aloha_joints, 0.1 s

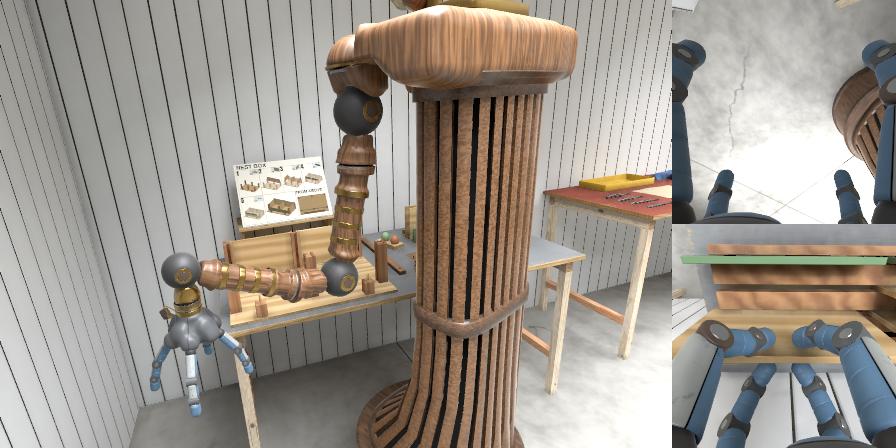R joints 90 84 -112 61 96 -68 -53, 432 -908 175, -1 0 -100, 91 41 0, 33, tips 0 -26 179, 26 -1 178, 0 26 179, -27 0 178. L joints 84 6 -4 107 1 -114 73, 160 719 80, 0 0 -100, 89 -45 0, 195, tips 0 110 179, 110 0 179, 0 -110 179, -110 0 179. Torso joints 456. Base. Camera -666 903 683, 76 -58 -30, -62 -78 -7
[1.470, 0.111, -0.067, 1.874, 0.009, -1.983, 1.271, 1.00, 0.000, 0.110, 0.179, 0.110, 0.000, 0.179, 0.000, -0.110, 0.179, -0.110, 0.000, 0.179, 1.576, 1.468, -1.956, 1.067, 1.669, -1.189, -0.933, 0.17, 0.000, -0.026, 0.179, 0.026, -0.001, 0.178, 0.000, 0.026, 0.179, -0.027, 0.000, 0.178, 0.456, 0.000, 0.000, 0.000]

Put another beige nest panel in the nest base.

[1.470, 0.112, -0.066, 1.875, 0.009, -1.985, 1.271, 1.00, 0.000, 0.110, 0.179, 0.110, 0.000, 0.179, 0.000, -0.110, 0.179, -0.110, 0.000, 0.179, 1.569, 1.470, -1.970, 1.061, 1.680, -1.178, -0.936, 0.17, 0.000, -0.026, 0.178, 0.026, 0.000, 0.179, 0.000, 0.027, 0.178, -0.027, 0.000, 0.178, 0.455, 0.000, 0.000, 0.000]
